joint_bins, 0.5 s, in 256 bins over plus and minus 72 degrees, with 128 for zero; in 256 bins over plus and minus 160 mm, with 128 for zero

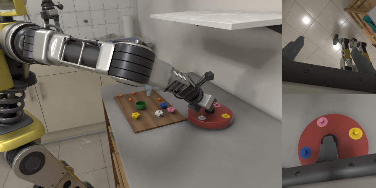R joints 68 81 -97 93 -141 22 -121, 514 -500 52, 74 -11 -67, -16 -99 -1, 0. L joints -10 121 19 99 122 -92 18, 375 403 322, 0 0 -100, 0 -100 0, 110. Torso joints 421. Base. Camera -189 -830 450, 65 65 -40, 68 -73 -7

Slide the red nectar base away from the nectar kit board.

120 147 127 147 101 129 156 0 128 128 128 128 128 128 128 255 128 128 128 128
